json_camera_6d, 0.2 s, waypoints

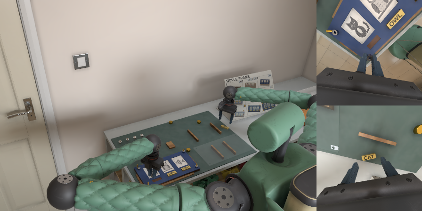R 450 95 1953, -2 85 53, -82 -32 48, 65. L -31 355 1505, -1 84 54, 83 31 -47, 15. Base. Camera 1188, 1 -85 -53
{"right": {"position": [0.450, 0.095, 1.953], "rotation": [-0.575, 0.424, -0.700, -0.818, -0.316, 0.481], "gripper": 0.065}, "left": {"position": [-0.031, 0.355, 1.505], "rotation": [0.564, -0.441, 0.698, 0.826, 0.310, -0.471], "gripper": 0.015}, "base": [0.000, 0.000, 0.000]}

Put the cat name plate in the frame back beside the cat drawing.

{"right": {"position": [0.449, 0.095, 1.953], "rotation": [-0.574, 0.424, -0.700, -0.819, -0.315, 0.480], "gripper": 0.065}, "left": {"position": [-0.045, 0.360, 1.497], "rotation": [0.545, -0.438, 0.715, 0.838, 0.300, -0.455], "gripper": 0.009}, "base": [0.000, 0.000, 0.000]}
